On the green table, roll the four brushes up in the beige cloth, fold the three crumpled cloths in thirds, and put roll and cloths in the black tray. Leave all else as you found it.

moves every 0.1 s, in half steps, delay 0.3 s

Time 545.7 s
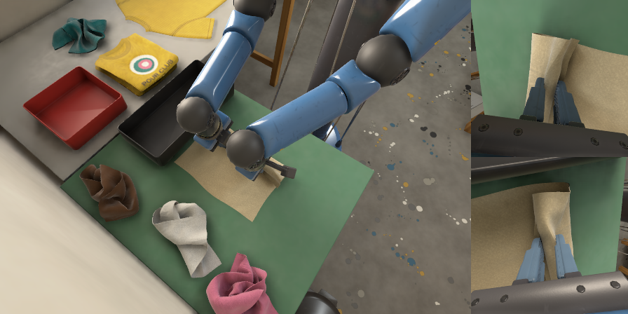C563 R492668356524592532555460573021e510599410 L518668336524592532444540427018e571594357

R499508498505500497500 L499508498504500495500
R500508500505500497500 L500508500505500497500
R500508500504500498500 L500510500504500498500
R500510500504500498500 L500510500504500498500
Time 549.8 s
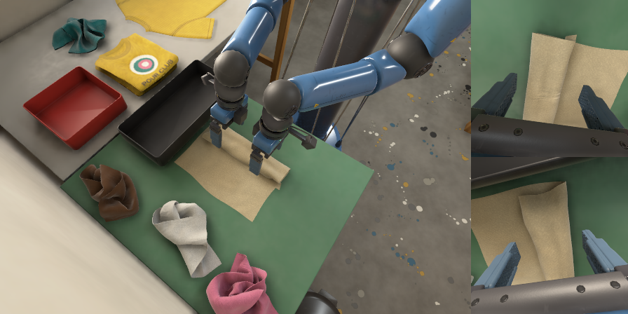C563 R494664359496600495560507580094e522607437 L520664339496600494440493421094e595606374

hold
L501500502
R500500500
L501500502
hold
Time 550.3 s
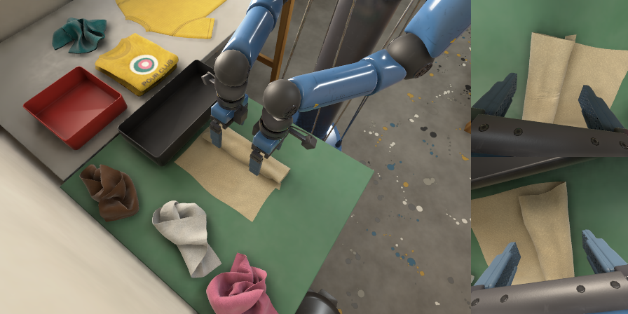C563 R494664359496600494560507580094e523607438 L520664339496600494440493421094e595606374

hold
R501518502500500500496 L501520502500500500496
R502538504502500499500 L502538504
R502544504 L505542504502500499500
R503536501502500499500 L504536503
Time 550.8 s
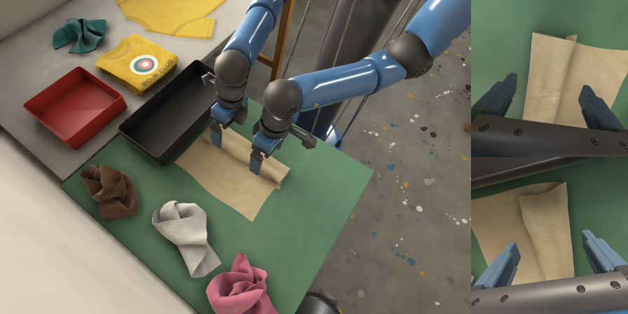C563 R494664359496600495560507580094e523607438 L520664339497600494440493421094e596606375

R503522501502500499496 L501522502502500499496
hold
hold
hold
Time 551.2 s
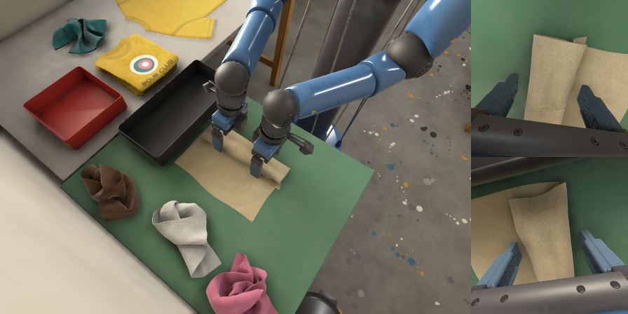C563 R495672360496600496560506580090e522607437 L521672340497600495440494420090e596606375

hold
L500500500
hold
hold
hold
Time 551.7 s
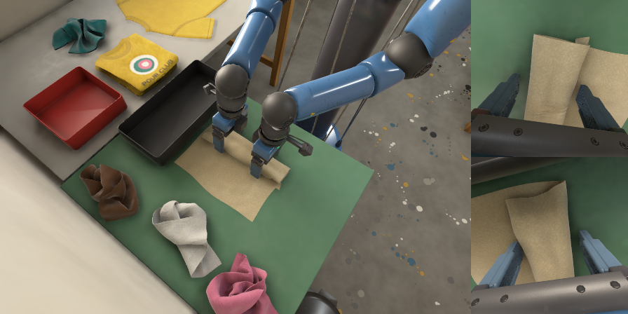C563 R495673360497600496560505580086e522607437 L521673340497600495440495420086e595606374

hold
R498500501
L499498498
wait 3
R500498500500500500497 L501500502500500500497
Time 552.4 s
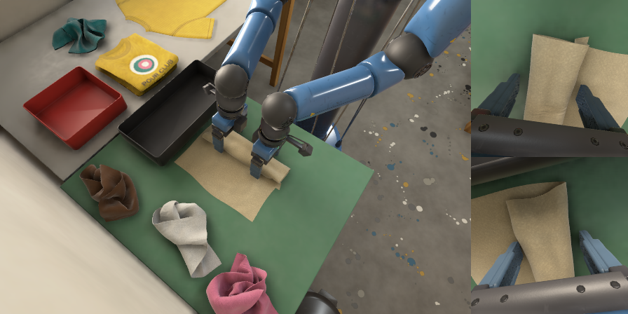C563 R495673360497600496560505580086e522607437 L521673339497600495440495420086e595606374

hold
R501500502
R501500502500500500497
R500500500500500500497 L500500500500500500497
hold
R500500500500500500497 L500500500500500500497
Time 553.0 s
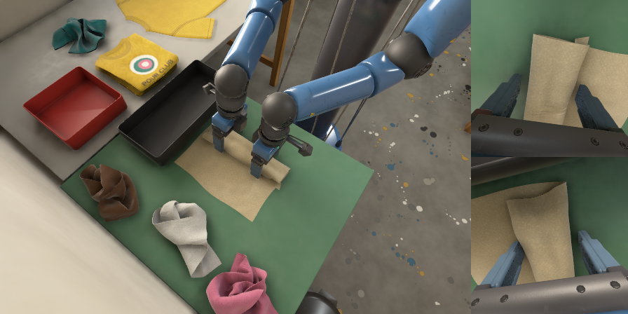C563 R495673360497600496560505580082e522607437 L521673340497600495440495420083e595606374

R501500502 L501500502
R501500502500500500497 L501500502500500500497
hold
R500500500498500501496 L500500500500500500497
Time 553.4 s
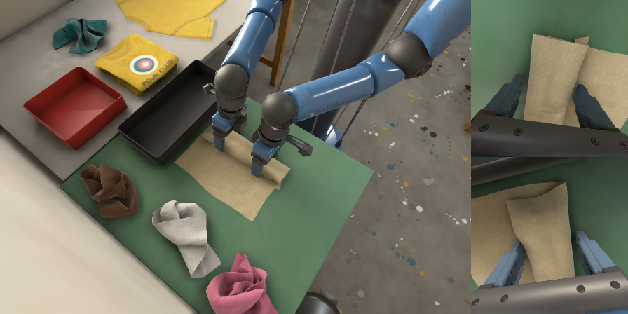C563 R495673360497600496560505580077e522607437 L521673340497600495440495420077e595606374

hold
R501500502500500500497 L501498502500500500497
hold
R501498502500500500497 L501500502500500500497
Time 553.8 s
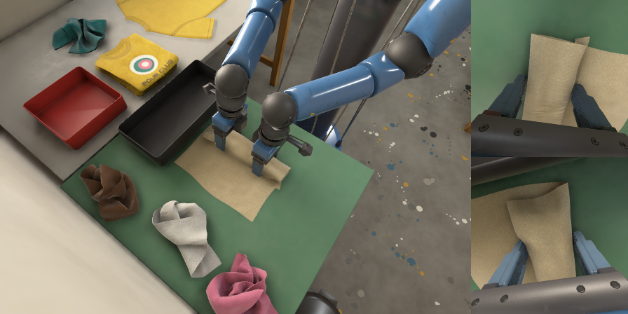C563 R495673360496600496560506580070e523607438 L521674340497600495440495420071e595606374

hold
R500500500500500500497 L500500500500500500497
hold
hold
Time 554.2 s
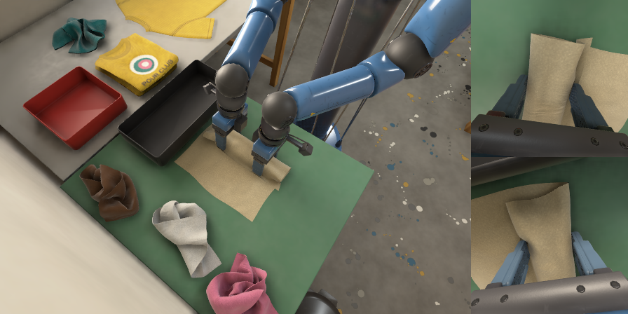C563 R495673360496600496560506580064e523607438 L521673340497600495440495420065e595606374

hold
R502498499500500500497 L501500502500500500497
R503500501
R501500502500500500497 L503500501500500500497
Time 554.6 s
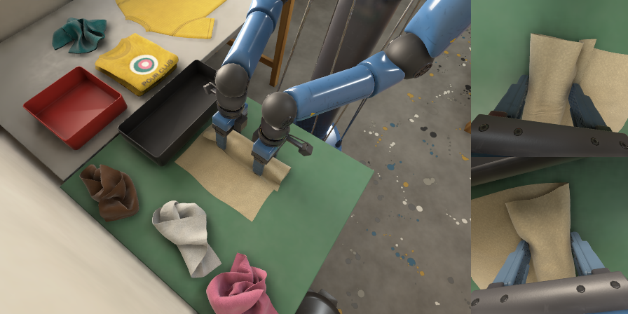C563 R495674360496600496560506580061e523607438 L521673340497600495440495420062e595606374

hold
R500500500500500500497 L500500500500500500497
hold
hold
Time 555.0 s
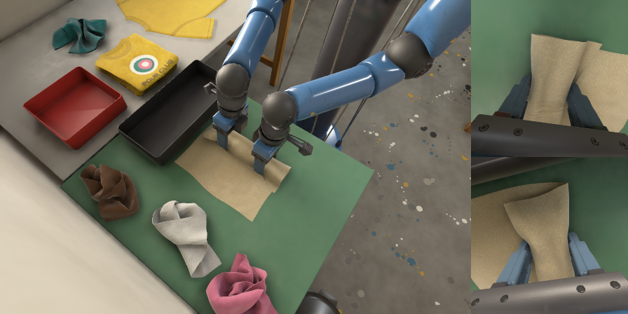C563 R495674360496600496560506580055e523607438 L521674340497600495440495420056e596606375

R500498500
R500498500500500500497 L501500502500500500497
R501500502
R501500502500500500497 L501500502500500500497
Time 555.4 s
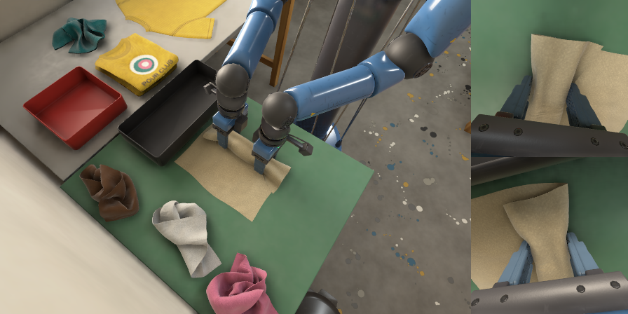C563 R495674360496600496560506580052e523607438 L521674340497600495440495420053e595606375

hold
L500500500500500500497
hold
hold
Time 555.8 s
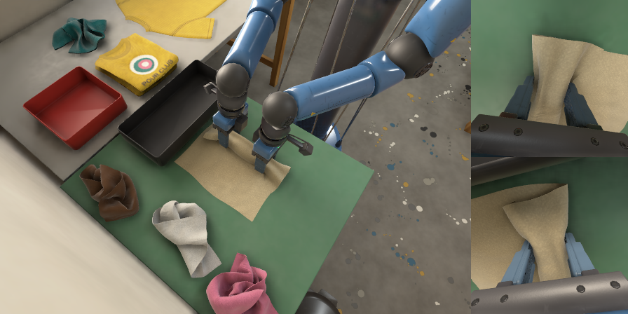C563 R495673360496600496560506580046e523607438 L521674340497600495440495420047e596606375

hold
hold
hold
L500498500500500500503
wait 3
L500500500500500500497
hold
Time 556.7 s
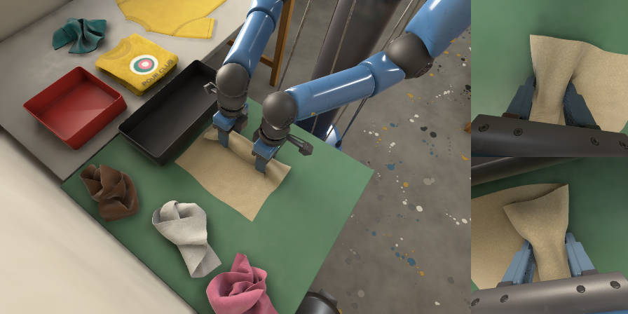C563 R495674361496600496560505580046e523607438 L521674340497600495440495420045e596606375

hold
L501500502500500500496
hold
L500500500500500500503
hold
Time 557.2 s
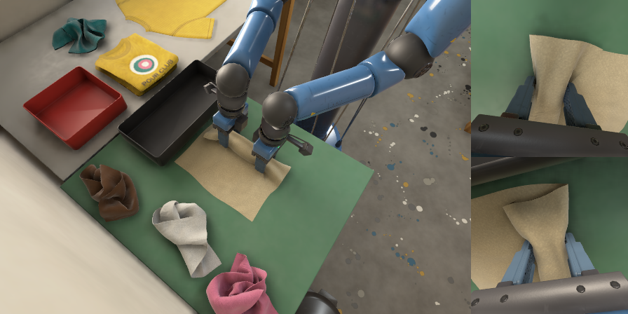C563 R495674360496600496560505580046e523607438 L521674340497600495440495420044e596606375

hold
hold
hold
hold
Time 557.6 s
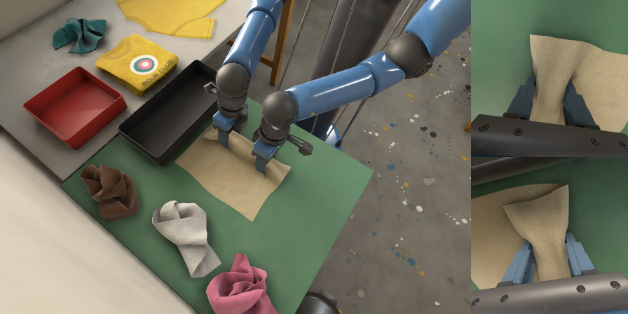C563 R495674360496600496560505580046e523607438 L521674340497600495440495420044e596606375

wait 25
R500500500500500500497 L500498500500500500497
L501500502
R501500502
hold
L502498499500500500497
R500500500500500500497
L500500500498500501497
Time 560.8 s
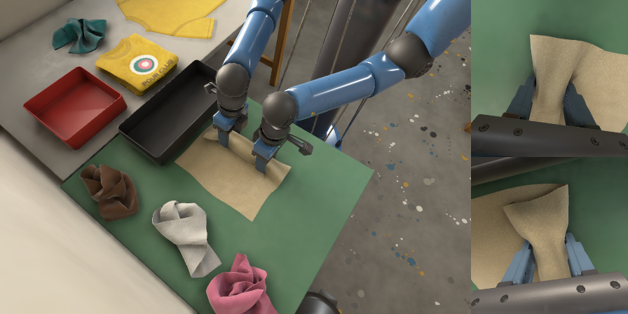C563 R495674361496600496560505580044e523607438 L521674341497600495440495420043e596606375

R500500500500500500497
hold
R501500502500498500497
R501500502 L500500500500500500497
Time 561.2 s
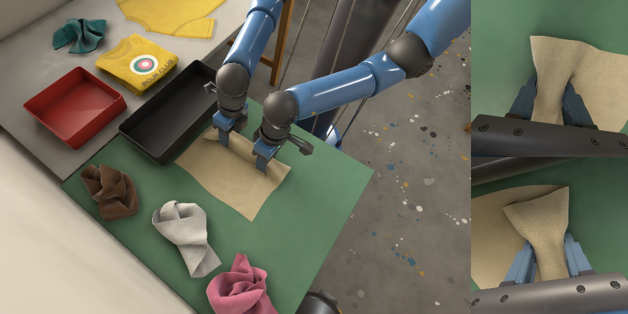C563 R495673360496600496560506580041e523607438 L521674340497600495440494420039e596606375

R501500502500500500497 L500500500
L500500500502502499497
R501500502 L500500500
L500500500500500500500
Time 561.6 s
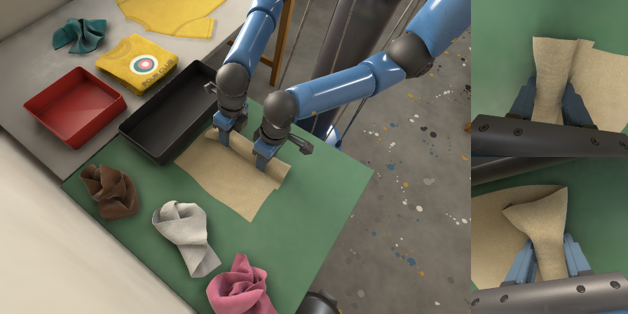C563 R495673361496600495560506579041e523607439 L522674341497600495440494420039e596606375

R501500502502498499500
hold
hold
R500500500
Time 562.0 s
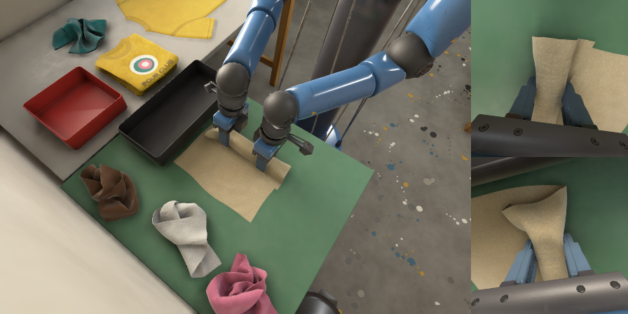C563 R495674361496600496560506580041e523607439 L522674341497600495439494421039e596606375

hold
hold
hold
hold
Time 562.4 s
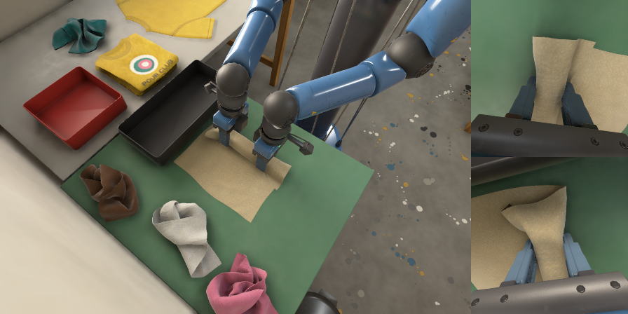C563 R495674361497600496560505580041e523607439 L522674341497600495439494421039e596606375

hold
hold
hold
L500500500500500500497
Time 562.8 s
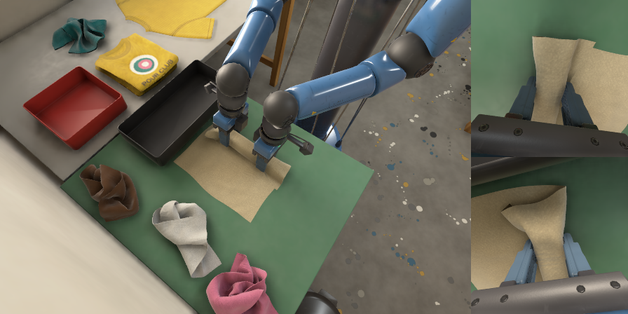C563 R495674361497600496560505580041e523607439 L522674341497600495439494421039e596606375

hold
hold
hold
hold
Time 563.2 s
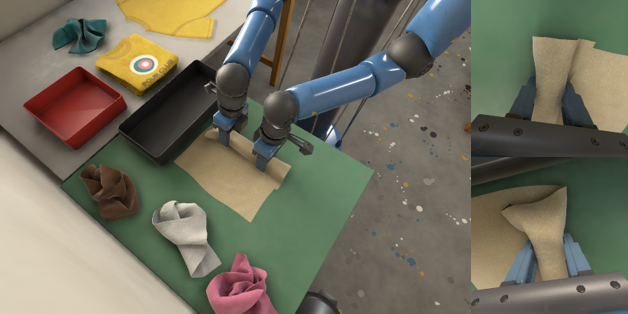C563 R495674361497600496560505580041e523607439 L522674341497600495439494421039e596606375

hold
hold
hold
hold
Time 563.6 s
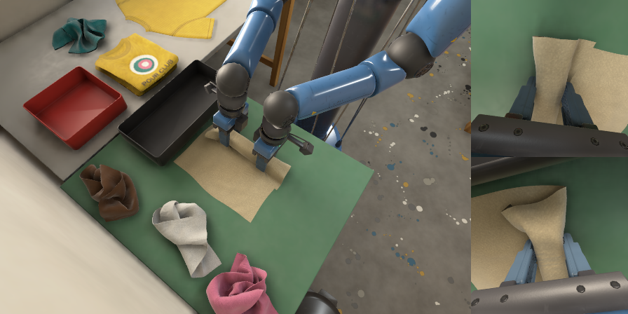C563 R495674361497600496560505580041e523607439 L522674341497600495439494421039e596606375

hold
hold
hold
hold
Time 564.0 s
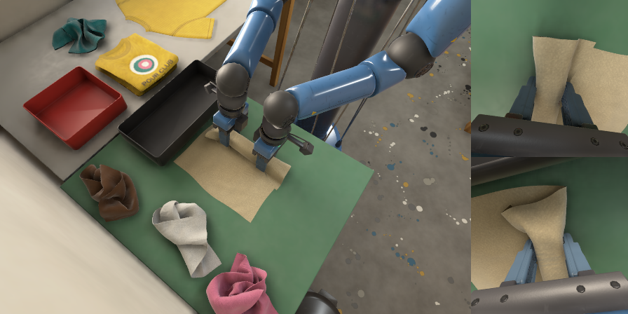C563 R495674361497600496560505580041e523607439 L522674341497600495439494421039e596606375

hold
hold
hold
hold
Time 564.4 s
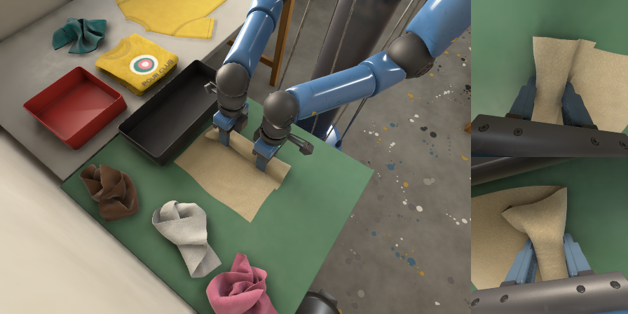C563 R495674361497600496560505580041e523607439 L522674341497600495439494421039e596606375

hold
hold
R500500500500500500497
hold
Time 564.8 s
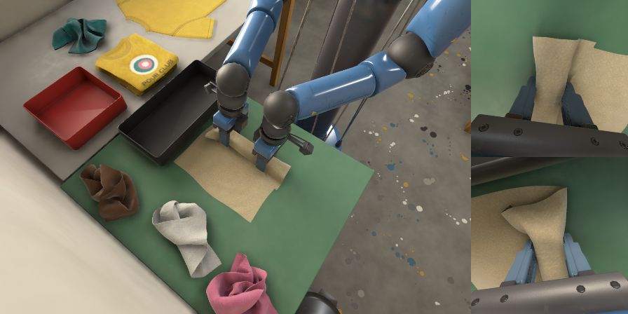C563 R495674361497600496560505580041e523607439 L522674341497600495439494421039e596606375

R500500500500498500497
hold
R500500500500500500497
hold
hold
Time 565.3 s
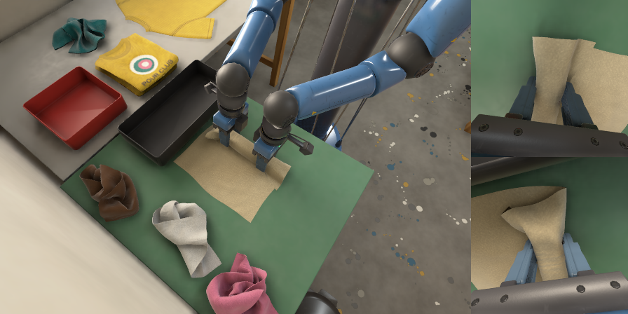C563 R495674361497600496560505580040e523607439 L522674341497600495439494421039e596606375

hold
R501500502500498500497
hold
hold
hold
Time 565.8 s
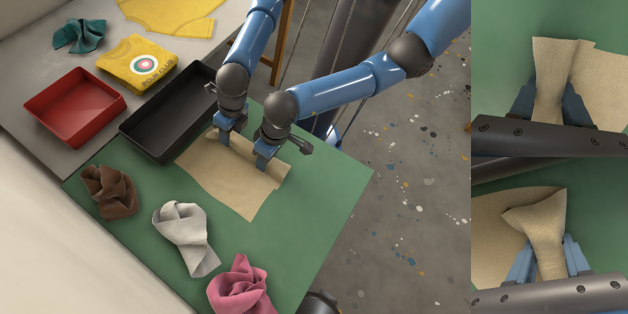C563 R495674361497600496560505580040e523607439 L522674341497600495439494421039e596606375

hold
hold
R500500500501500502497
hold
